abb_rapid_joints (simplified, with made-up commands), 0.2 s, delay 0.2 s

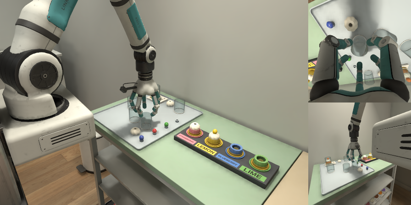R joints -15 30 121 0 29 -11, 484 117 91, 0 0 -100, 90 44 0, 66, tips 0 -41 146, 39 -13 147, 24 33 147, -24 33 147, -39 -12 146. Torso joints 725. Base. Camera -27 -618 581, 54 71 -45, 80 -60 0
MoveAbsJ [-15.2,29.9,121.4,0.4,28.6,-11.3], v10, fine, tool0;
g_MoveTo 65.5;
Set_thumb [0.0,-40.8,146.4];
Set_index [39.1,-12.5,146.6];
Set_middle [23.8,32.8,146.5];
Set_ring [-24.1,33.1,146.5];
Set_little [-39.0,-12.2,146.2];
Set_torso [725.3];
Set_base [0.0,0.0,0.0];

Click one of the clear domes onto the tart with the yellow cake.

MoveAbsJ [-15.2,34.4,120.6,0.4,24.9,-11.3], v100, fine, tool0;
g_MoveTo 65.4;
Set_thumb [0.0,-41.2,146.5];
Set_index [39.2,-12.7,146.6];
Set_middle [23.8,32.9,146.5];
Set_ring [-23.7,32.9,146.5];
Set_little [-39.1,-12.4,146.1];
